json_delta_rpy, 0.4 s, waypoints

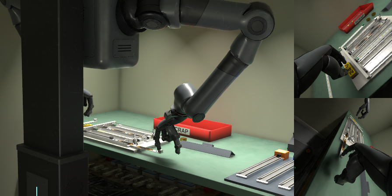R 292 -132 908, 15 -8 -99, 19 98 -5, 47, tips 17 4 122, 28 92 124, 6 44 74, -13 40 67. L 330 368 951, 1 -1 -100, -98 18 -1, 16, tips 17 -31 124, 25 -64 125, 6 -63 124, -13 -40 67. Base. Camera -890 -1035 1331, 75 64 -16, 65 -76 2

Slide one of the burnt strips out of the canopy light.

{"right": {"position": {"x": 0.2, "y": -27.6, "z": 22.0}, "rotation": {"roll": -0.7, "pitch": 0.0, "yaw": -0.3}, "grip": 0.46, "thumb": {"thumb_x": 0.1, "thumb_y": -0.3, "thumb_z": 0.0}, "index": {"index_x": -0.1, "index_y": -5.4, "index_z": 0.2}, "middle": {"middle_x": 0.0, "middle_y": -0.2, "middle_z": -0.7}, "ring": {"ring_x": -0.2, "ring_y": 0.1, "ring_z": -0.2}}, "left": {"position": {"x": -0.2, "y": -1.5, "z": 0.4}, "rotation": {"roll": 0.1, "pitch": 0.0, "yaw": 0.0}, "grip": 0.16, "thumb": {"thumb_x": 0.1, "thumb_y": -0.1, "thumb_z": 0.0}, "index": {"index_x": -0.2, "index_y": 0.1, "index_z": 0.0}, "middle": {"middle_x": 0.0, "middle_y": 0.6, "middle_z": 0.3}, "ring": {"ring_x": -0.2, "ring_y": 0.0, "ring_z": 0.1}}}
